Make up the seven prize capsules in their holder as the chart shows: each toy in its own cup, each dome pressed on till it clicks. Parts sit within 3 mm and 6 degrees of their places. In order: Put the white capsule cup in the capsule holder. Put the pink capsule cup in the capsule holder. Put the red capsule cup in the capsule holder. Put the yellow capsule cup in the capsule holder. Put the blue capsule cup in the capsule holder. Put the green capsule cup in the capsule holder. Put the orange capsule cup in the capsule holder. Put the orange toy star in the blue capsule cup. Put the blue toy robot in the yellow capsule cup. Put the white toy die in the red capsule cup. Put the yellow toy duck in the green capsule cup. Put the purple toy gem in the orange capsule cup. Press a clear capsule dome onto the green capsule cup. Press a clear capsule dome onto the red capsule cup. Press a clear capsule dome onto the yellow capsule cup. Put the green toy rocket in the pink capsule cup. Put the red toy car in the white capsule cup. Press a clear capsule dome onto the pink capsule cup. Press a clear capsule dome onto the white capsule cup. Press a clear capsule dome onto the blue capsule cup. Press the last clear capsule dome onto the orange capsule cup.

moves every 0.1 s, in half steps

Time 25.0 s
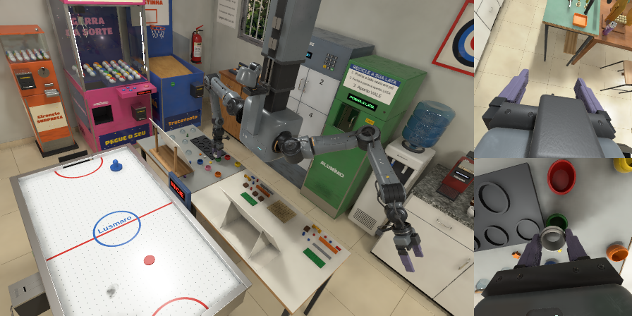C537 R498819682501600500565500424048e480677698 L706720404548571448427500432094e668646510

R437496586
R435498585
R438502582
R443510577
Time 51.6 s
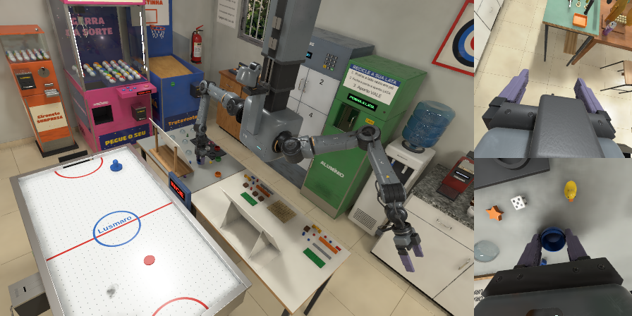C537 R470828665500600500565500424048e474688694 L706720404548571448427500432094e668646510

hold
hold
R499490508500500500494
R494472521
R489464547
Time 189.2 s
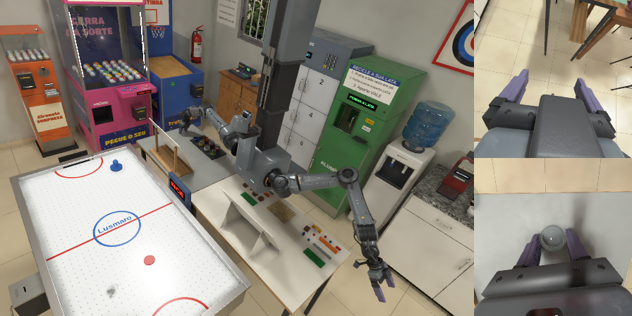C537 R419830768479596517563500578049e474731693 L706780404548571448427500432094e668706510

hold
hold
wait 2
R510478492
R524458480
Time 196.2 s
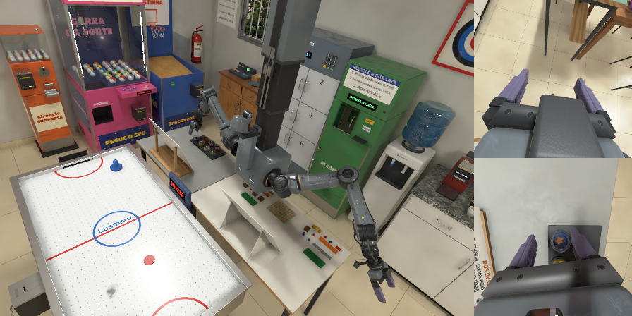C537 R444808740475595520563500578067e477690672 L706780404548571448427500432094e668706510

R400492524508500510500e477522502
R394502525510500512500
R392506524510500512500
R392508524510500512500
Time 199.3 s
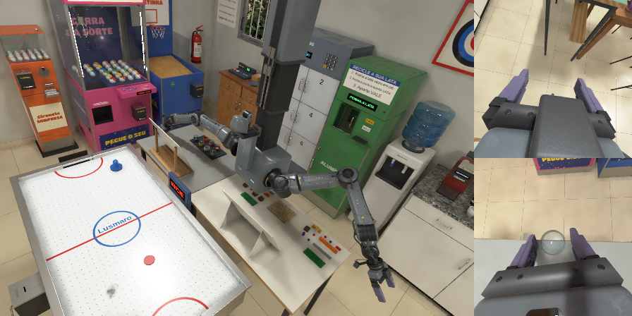C537 R375829757453580538563500578058e461743684 L706780404548571448427500432094e668706510

hold
hold
hold
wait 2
R509488496
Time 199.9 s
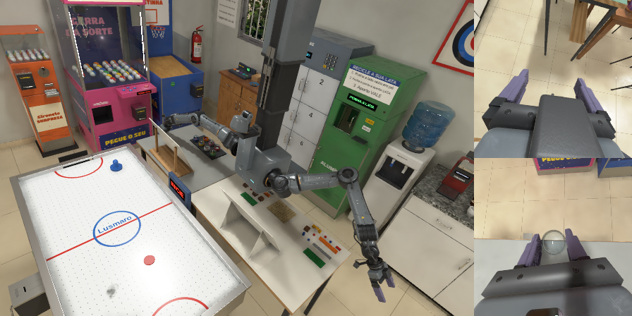C537 R375829757453580538563500578048e461743684 L706780404548571448427500432094e668706510

R519474495e501448496
R527470495e498440491
R550474495e504428489
R571476491
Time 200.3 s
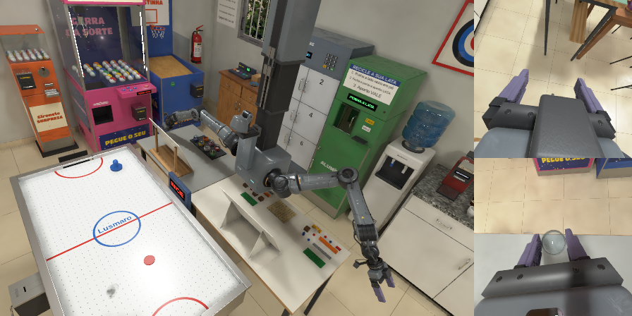C537 R381823756453580538563500578048e462730682 L706780404548571448427500432094e668706510

R587476490
R598478490
R604478489
R604478487
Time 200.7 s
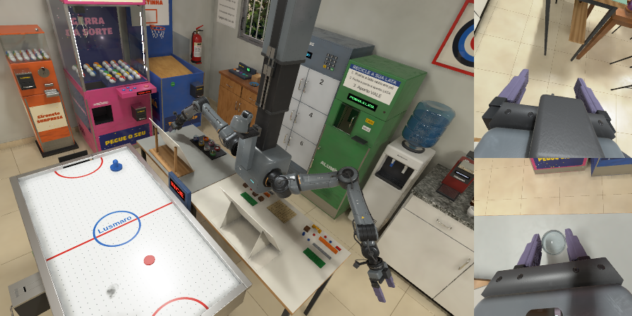C537 R402817753453579538563500578048e466712679 L706780404548571448427500432094e668706510

R603480485e511448476
R603482485
R603482485
R603484485
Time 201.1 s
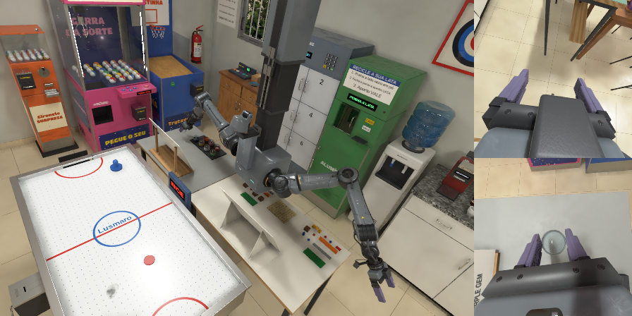C537 R425813750453579538563500578048e469701674 L706780404548571448427500432094e668706510

R603486485
R603486485
R603486485
R603488485e512490502
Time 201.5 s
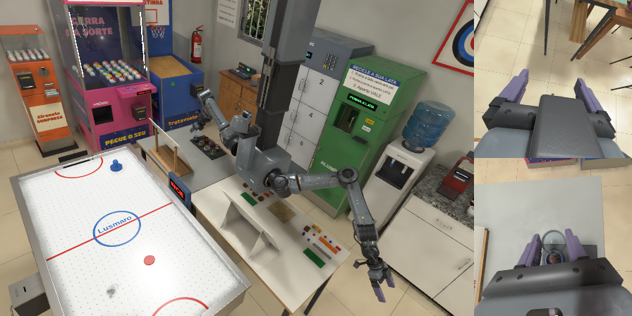C537 R448809747453580538563500578048e473695673 L706780404548571448427500432094e668706510

R605490485
R605492485
R583514489
R546550494
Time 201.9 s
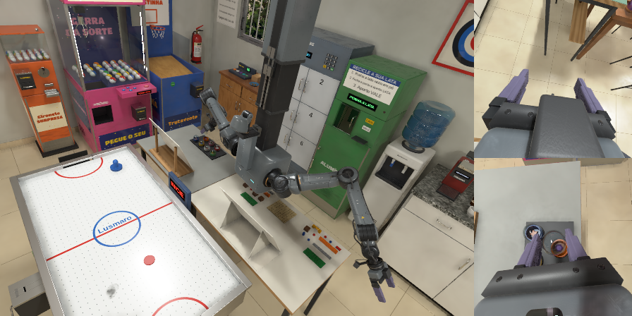C537 R468807744453580538563500578048e477696677 L706780404548571448427500432094e668706510

R517558497
R502532498
R500510500
hold
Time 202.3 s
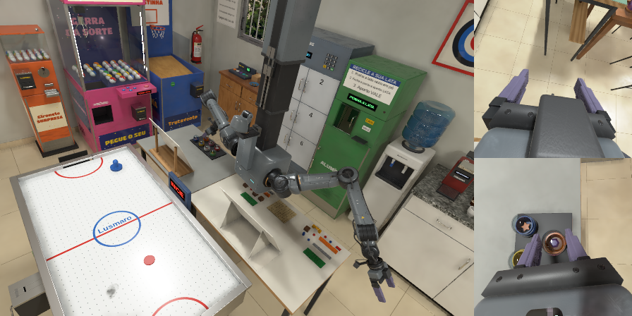C537 R472816743453580538563500578048e477701682 L706780404548571448427500432094e668706510

hold
hold
R500508500
R500518500
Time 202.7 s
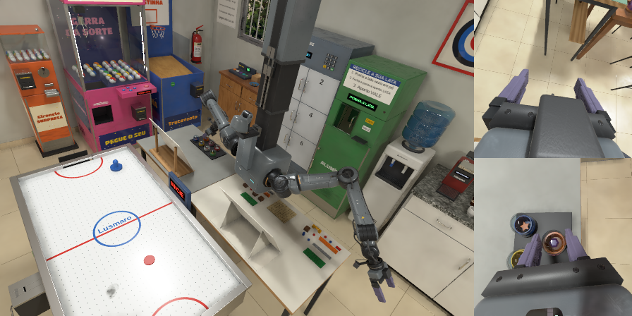C537 R472818743453580538563500578048e477702682 L706780404548571448427500432094e668706510

R500522500
R500518502
R500510500
hold
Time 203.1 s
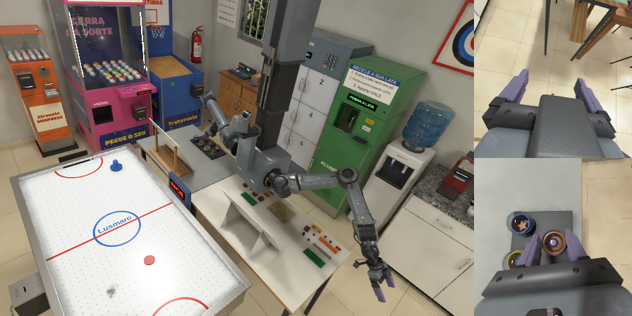C537 R472820744453580538563500578048e477704684 L706781404548571448427500432094e668706510

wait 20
R500508498
hold
hold
hold
hold
hold
hold
hold
hold
hold
hold
hold
hold
hold
hold
hold
hold
hold
hold
hold
R500498498
R500490498
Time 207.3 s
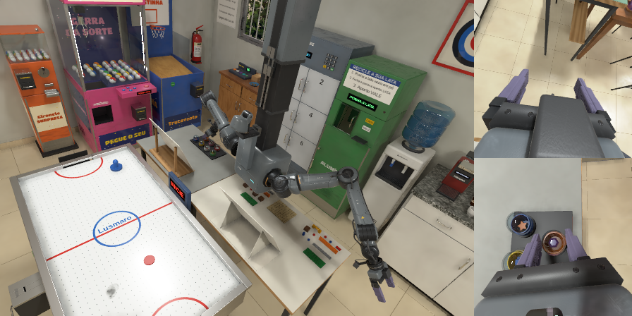C537 R472820744453580538563500578048e477704684 L706781404548571448427500432094e668706510

R500488498
R500492500
hold
hold
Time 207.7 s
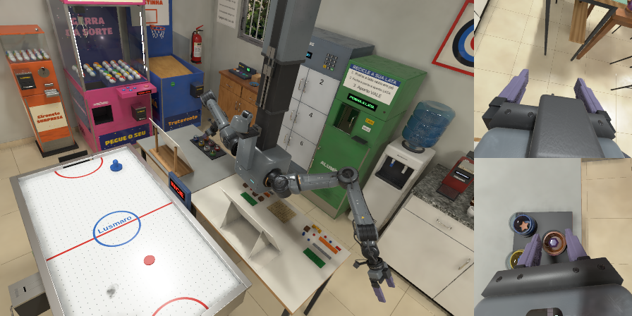C537 R472818744453580538563500578048e477702683 L706780404548571448427500432094e668706510

hold
R502506502500508500500
R502512502500516500500
R500510500
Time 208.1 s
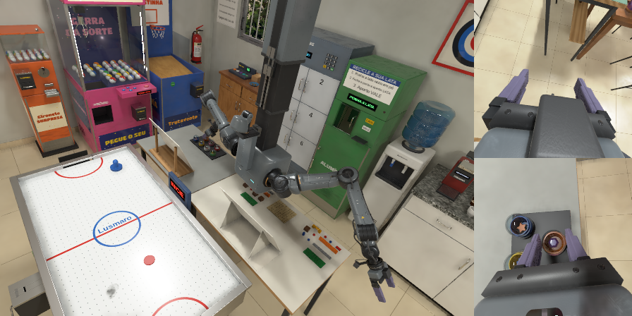C537 R472820744456580541568500573048e477702682 L706780404548571448427500432094e668706510

hold
R502500500
hold
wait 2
R500500500500500500521
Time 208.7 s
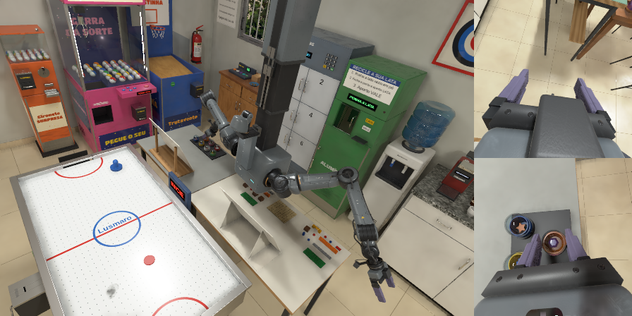C537 R472820744456580541568500573048e477702682 L706780404548571448427500432094e668706510

hold
hold
hold
hold
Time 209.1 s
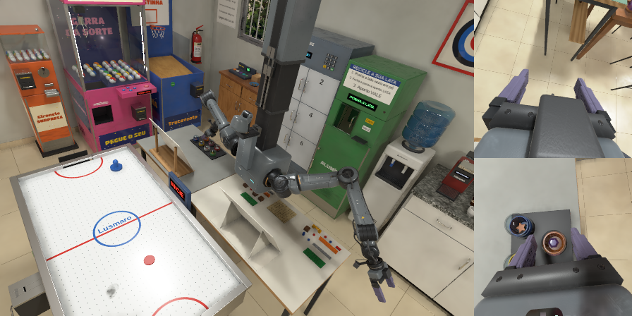C537 R472820744456580541568500573069e477702682 L706780404548571448427500432094e668706510

hold
R500486500
R500458500498502498500
R498448502491504492500
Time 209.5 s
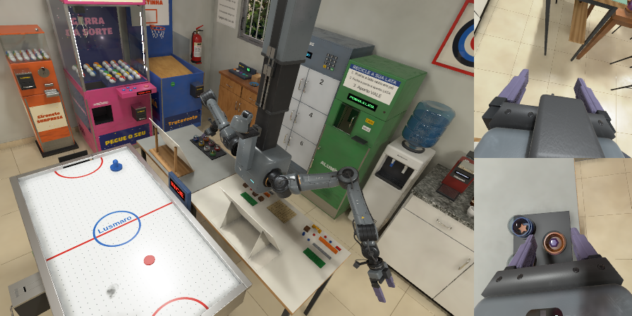C537 R472816744457580541568500573069e477699680 L706780404548571448427500432094e668706510

R493462505480508486500
R491476506473510479500
R488480508470510476500e484494479
R488480510470510478500
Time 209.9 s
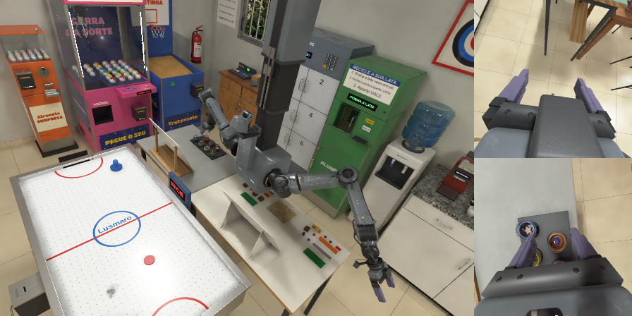C537 R470809745471592528573503568069e474694673 L706780404548571448427500432094e668706510

R488482510472510478500
R486484512472510476500
R486486512472510476500
R486486512472512478500
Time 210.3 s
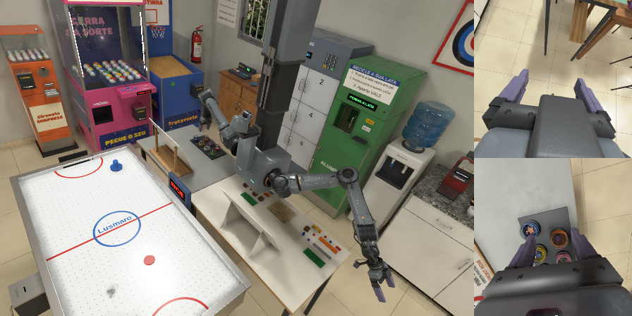C537 R467806747487599511578504562069e475696676 L706780404548571448427500432094e668706510

R486486512470512478500
R486488512470510478500
R485490514472510478500
R485496514472510476500
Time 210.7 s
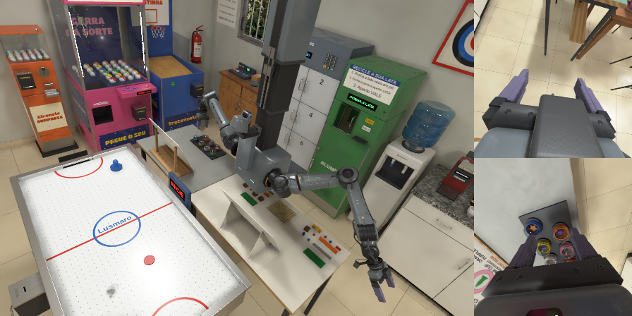C537 R464802750505599486585503553069e482704687 L706780404548571448427500432094e668706510

R486506512472510476500
R488508508477508483500
hold
R500500500498500498500
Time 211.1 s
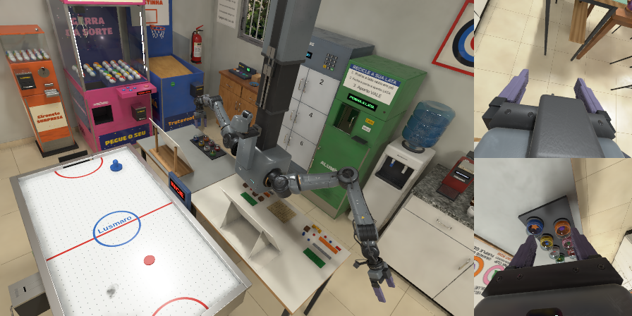C537 R461803752516594470588501548069e489716698 L706780404548571448427500432094e668706510

hold
hold
R500476500506500503500
R502450498513500508500
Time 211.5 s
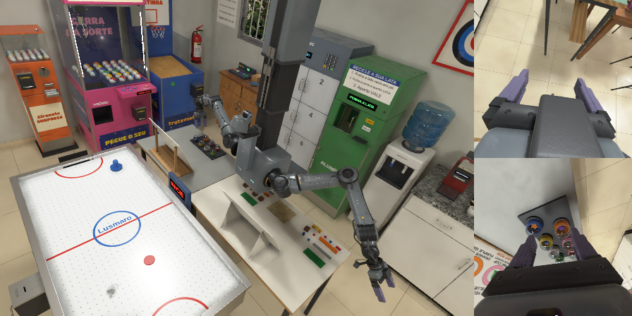C537 R461801752516595472588500548069e488714696 L706780404548571448427500432094e668706510

R500438498513500508500
R500440498509500506500
R500442498
R500446500
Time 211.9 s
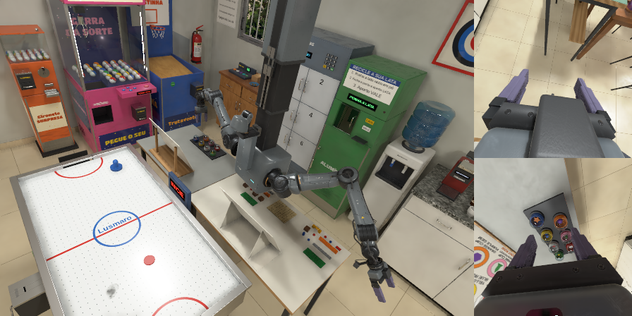C537 R462788752511597479588500548069e489702690 L706780404548571448427500432094e668706510

R500466500
hold
hold
hold
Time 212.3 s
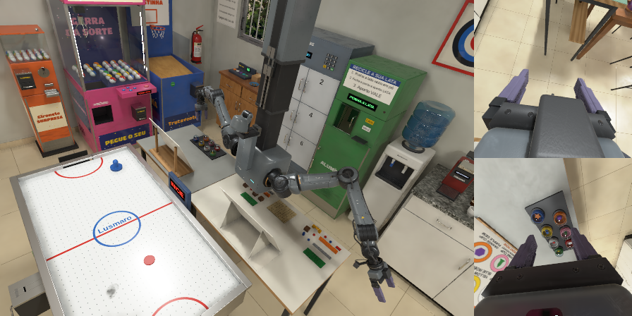C537 R462784752511597479588500548069e490700690 L706780404548571448427500432094e668706510

hold
hold
hold
hold
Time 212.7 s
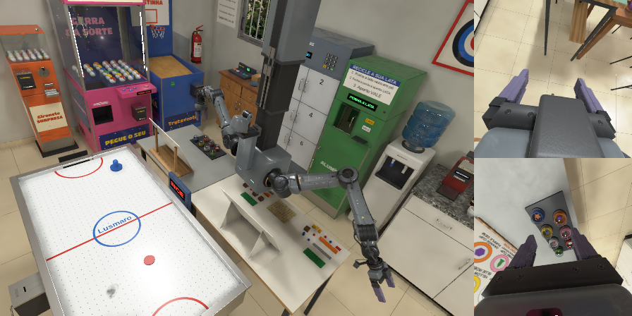C537 R462784752511597479588500548069e490700690 L706780404548571448427500432094e668706510

hold
hold
hold
hold
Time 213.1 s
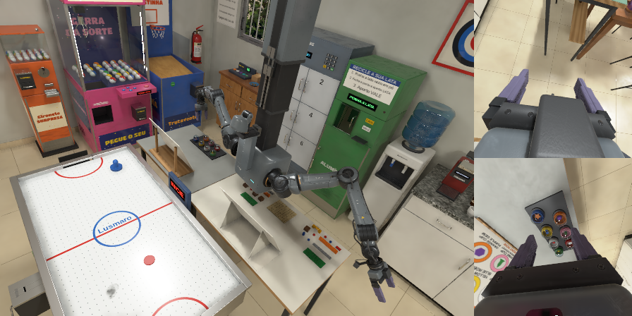C537 R462784752511597479588500548069e490700690 L706780404548571448427500432094e668706510

done
